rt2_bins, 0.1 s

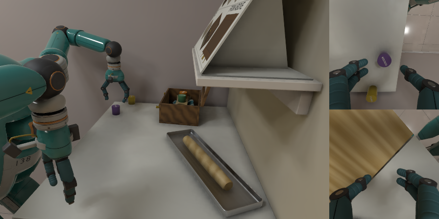R 379 -196 934, 1 0 -100, -76 65 0, 56, tips 0 -37 145, 12 36 147, -12 35 146. L 244 457 905, -5 6 -100, -100 -6 4, 71, tips 0 45 145, 12 -44 146, -12 -44 147. Base. Camera 648 -545 1269, -15 92 -37, 99 17 2

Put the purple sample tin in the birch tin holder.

0 128 128 128 128 128 128 141 128 128 128 128 128 128 128 128 128 128 128 127 128 128 128 119 128 125 128 128 131 128 128 131 128 128 128 128
